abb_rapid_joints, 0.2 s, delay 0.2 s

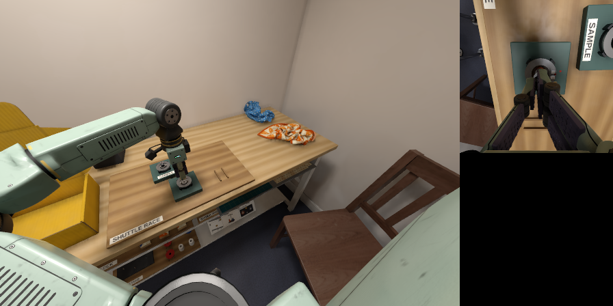R joints -51 109 82 114 69 89 -154, 652 -68 104, 0 0 -100, 100 -1 0, 2. Torso joints 600. Base. Camera 230 -41 538, 66 -36 -65, -48 -88 0
MoveAbsJ [-51.0,109.1,81.9,114.0,69.4,89.5,-153.9], vmax, fine, tool0;
g_MoveTo 1.9;
Set_torso [600.3];
Set_base [0.0,0.0,0.0];

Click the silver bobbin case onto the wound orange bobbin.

MoveAbsJ [-50.8,108.2,83.7,114.8,70.9,88.1,-154.3], vmax, fine, tool0;
g_MoveTo 0.4;
Set_base [-0.2,0.1,0.0];
